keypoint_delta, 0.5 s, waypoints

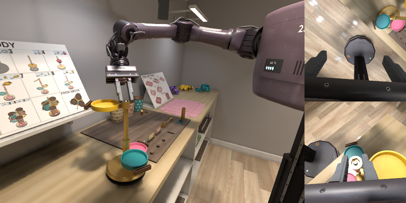R -83 148 508, 25 75 -61, -92 0 -38, 26. L 25 -78 286, 0 100 0, -12 0 99, 110. Base. Camera 443, 1 29 96, 100 -4 0

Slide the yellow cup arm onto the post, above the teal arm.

R499581501478498488526498508 L499500499501501501501501501 B500499500
